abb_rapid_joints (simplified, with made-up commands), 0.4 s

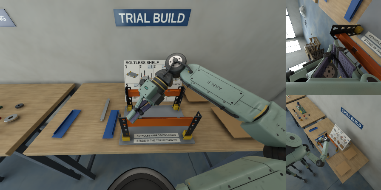R joints 85 102 -66 123 -18 88 19, 471 35 209, -37 67 -64, 32 -56 -76, 0. Torso joints 616. Base. Head -2 40. Camera 241 -3 505, 77 -2 -64, -3 -100 0
MoveAbsJ [85.0,102.1,-65.7,123.1,-18.1,87.8,18.9], v10, fine, tool0;
g_MoveTo 0.0;
Set_torso [615.6];
Set_base [0.0,0.0,0.0];
Set_head [-1.7,39.7];

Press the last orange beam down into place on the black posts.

MoveAbsJ [85.1,100.3,-68.5,125.1,-20.9,86.2,18.0], v60, fine, tool0;
g_MoveTo 0.3;
